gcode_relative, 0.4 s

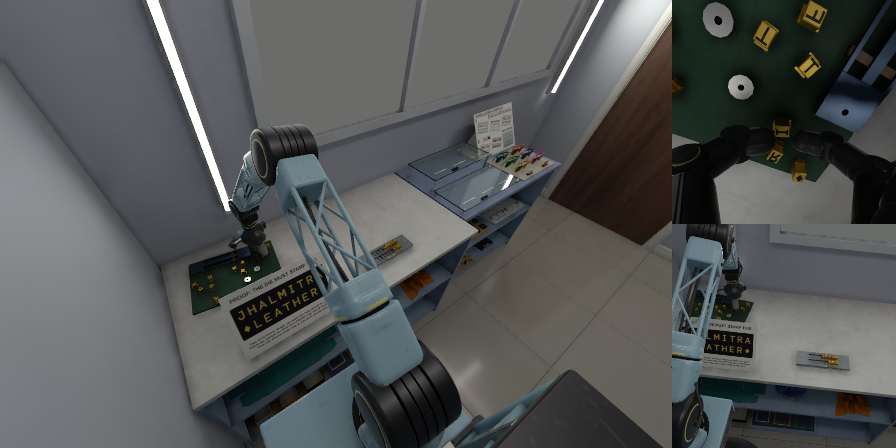R 827 65 840, 3 1 -100, 95 30 3, 15, tips 0 -20 158, 30 124 157, 0 18 160, -30 124 157. Base. Camera 11 161 1730, 62 -37 -69, -52 -86 0

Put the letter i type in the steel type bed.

G91 G1 X0.0 Y0.1 Z-8.2 A0.0 B0.0 C0.0 S11.4
M100 (thumb) 0.0 2.0 -0.1
M100 (middle) 0.0 -1.9 0.1
